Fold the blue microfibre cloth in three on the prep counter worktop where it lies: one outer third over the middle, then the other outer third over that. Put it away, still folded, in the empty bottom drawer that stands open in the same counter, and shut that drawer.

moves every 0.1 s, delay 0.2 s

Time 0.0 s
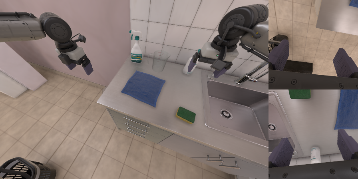C553 R575572326500600500406500535094e602539250 L436579339500600500593500464094e381520280 E521553

hold
E490503
E465510
E432520
E402529
E388534
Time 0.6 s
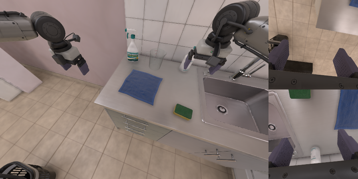C555 R564571335500600500403500525094e599538262 L425579331500600500597500475094e376520266 E514555

E394532
E420524
hold
hold
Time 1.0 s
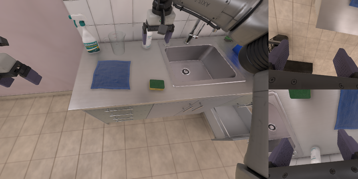C563 R515569353500600500402500481094e578536303 L390577291500600500598500519094e374518212 E489563

hold
hold
hold
hold
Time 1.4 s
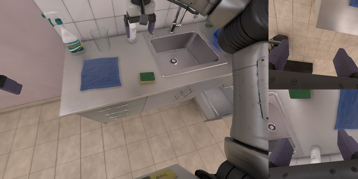C564 R506569354500600500403500474094e573536308 L387576283500600500597500526094e376517203 E485564

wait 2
L498500499
L495499496501501500500
L492498493
L489497490501501499500
L487497488502502499500e494506482
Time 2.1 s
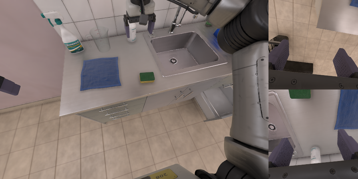C564 R506569354500600500403500474094e573536308 L384576281500600501597500525094e375518200 E485564

L484498485503503498500e493508478
L483499483503504498500e492512476
L481500481503505498500e491516474
L482502480504506498500e490520472
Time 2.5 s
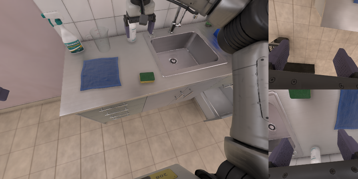C564 R506569354500600500403500474094e573536308 L378575275503600505598496521094e372522192 E485564

L483504479504507497500e489524472
L484507479504508496500e489529473
L487510481505510496500e489533475
L490514484506512496500e489537478
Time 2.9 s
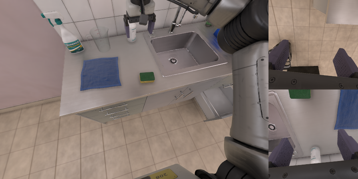C564 R506569354500600500403500474094e573536308 L371576267508599511599491511094e367532180 E485564

L494516487506513495500e490539482
L498518492507515495500
L502520497507517496500
L506522502507518496500e492546500
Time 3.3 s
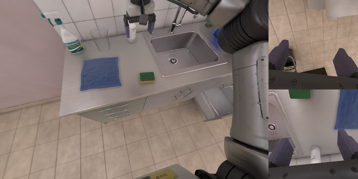C564 R506569354500600500403500474094e573536308 L368583261518597518598484490094e363549172 E485564

L510523507507519496500e492548507
L513524513507519497500e493549515
L515526518506519498500e496546522
L517528523504519499500e498541528
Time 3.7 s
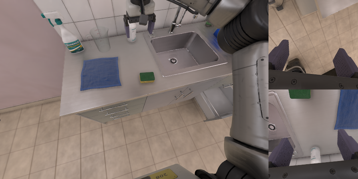C564 R506569354500600500403500474094e573536308 L372593264528594522591482462094e360570175 E485564

L520527528503519500500e499534533
L522526531502518501500e501530539
L524525532501518502500e503526542
L527522534500519503500e505519545
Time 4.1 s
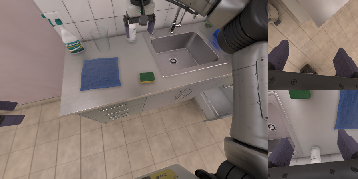C564 R506569354500600500403500474094e573536308 L381605277534593516574484435094e360585189 E485564

L529518534500519505500e507514547
L530513533500518507500e509510547
L530510531500518508500e510503546
L529507530500518508500e510496543
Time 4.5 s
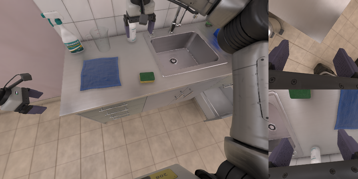C564 R506569354500600500403500474094e573536308 L392612289531595508558488419094e362592208 E485564

L527503528501517509500e511494540
L525500525501515510500e512492538
L523499522500514510500e512490534
L520497519500513509500e511489529
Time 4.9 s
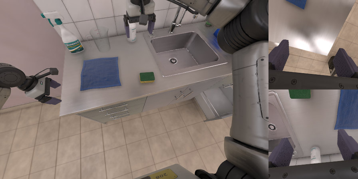C564 R506569354500600500403500474094e573536308 L403614301519598502537495407094e367589226 E485564

L517496516501511509500e510490524
L514496514501509508500e509489521
L511497511500508507500e508488518
L508497508500506505500
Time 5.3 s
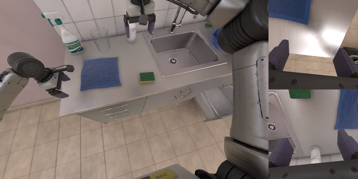C564 R506569354500600500403500474094e573536308 L411612308507600500521499402094e372585237 E485564

L506497506500504504500
L504498503500502503500
L502499502500501501500
hold
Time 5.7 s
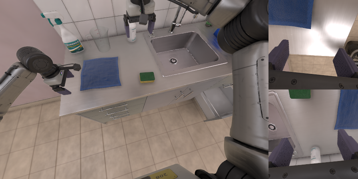C564 R506569354500600500403500474094e573536308 L414611311500600500515500401094e374582242 E485564

hold
hold
R497504497500504500460 L500502500500500500460
R494509495500509500460 L501503500500500500460
R490514492500513500460 L502504501500500500460
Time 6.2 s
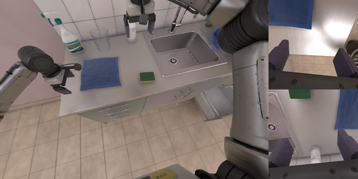C564 R506569354500600500403500474094e573536308 L414611311500600500514500401094e374582242 E485564

R488517490500516500500 L502504501500500500460
R486519488500518500500 L502505502500500500460
R486519488500519500460 L502506502500500500460
R487518488500519500460 L503506502500500500464
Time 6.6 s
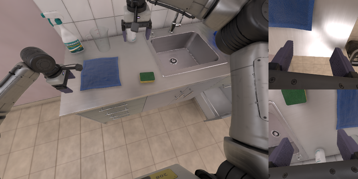C564 R502575351500600500400500495083e572538309 L415613312500600500514500401069e375583242 E485564

R487518488500519500460 L503506502
R486519488500519500467 L504507502
R486520489500519501500e492501501 L504508502
R486519489500519501500 L504508502
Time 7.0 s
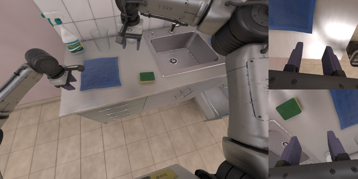C564 R496583346500600500403500522047e569539310 L416615312500600500514500401033e375584243 E485564

R487518488500519500500 L504509503
R486519488500518500500 L504510503
R486519488500518500500 L504510503
R486519488500519500500 L504509503
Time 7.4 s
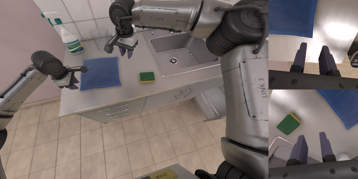C564 R490592340500600500414500551028e566540310 L418620314500600500514500401028e376586244 E485564

R486519488500519500500 L505509503
R486519489500519500500 L505509503
R487519489500519500500 L504509503
R488517489500519501500 L503508502
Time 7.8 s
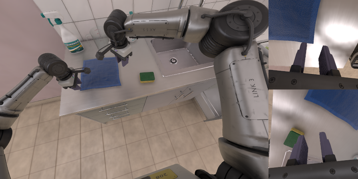C564 R484599336500600500429500570028e561542311 L419623315500600500514500401028e378588246 E485564

R490515491500519501500 L503507502
R491514492500519500500 L503506502
R491515493500518500500 L503506502
R490519492500517500500e488503500 L502505502e501499501
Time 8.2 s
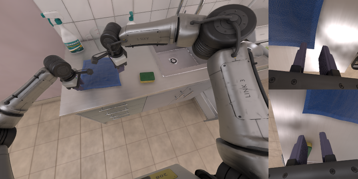C564 R479607331500600500454500589028e557544311 L421627316500600500514500401028e379590246 E485564

R488526489500515500500e485506500 L502505501
R485535487500513500500e482514501 L502504501
R485541487500511500500e481518501 L502504501
R489536490500509500500 L502503501
